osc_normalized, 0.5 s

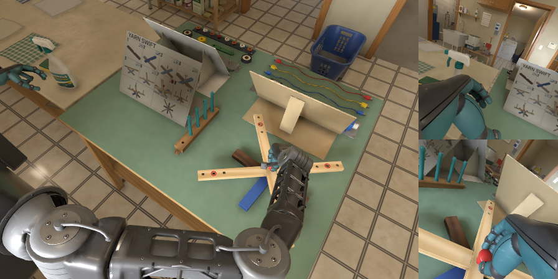R 585 -485 919, -1 2 -100, 91 40 0, 21, tips 15 28 124, 24 63 125, 6 64 125, -10 43 56. L 417 462 1032, 38 -67 -64, -87 -49 0, 50, tips 15 -14 124, 24 -80 126, 7 -80 125, -10 -40 66. Base. Camera 60 -511 1751, 50 28 -82, 48 -87 0

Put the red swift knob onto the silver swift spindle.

[0.032, -0.001, -0.056, 0.008, 0.004, 0.000, 0.88, 0.000, 0.000, 0.000, 0.000, 0.000, 0.000, 0.000, 0.000, 0.000, 0.000, 0.000, 0.000, 0.000, 0.000, 0.000, 0.000, 0.000, 0.000, -0.05, 0.000, 0.000, 0.000, 0.000, 0.000, 0.000, 0.000, 0.000, 0.000, 0.000, 0.000, 0.000, 0.000, 0.000, 0.000]
